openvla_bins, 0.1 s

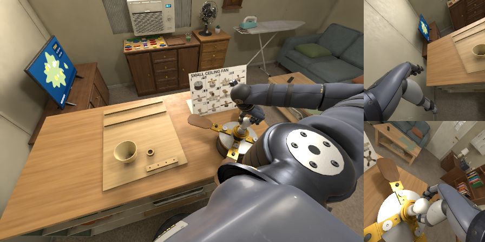R 313 3 675, 0 63 77, 99 -11 9, 39, tips 15 19 124, 24 73 126, 6 73 125, -10 40 61, -21 39 55. L -465 205 191, 0 64 77, 64 59 -49, 96, tips 15 12 123, 21 -106 124, 4 -106 125, -13 -107 122, -28 -104 102. Base. Head -40 50. Camera 762, 0 -64 -77

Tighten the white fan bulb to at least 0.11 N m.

128 128 128 128 154 159 63 128 128 128 128 128 128 128 129 128 128 128 127 128 128 128 128 128 128 128 128 128 255 128 128 128 128 128 128 128 128 128 128 128 128 128 128 128 128 128 128 128 128
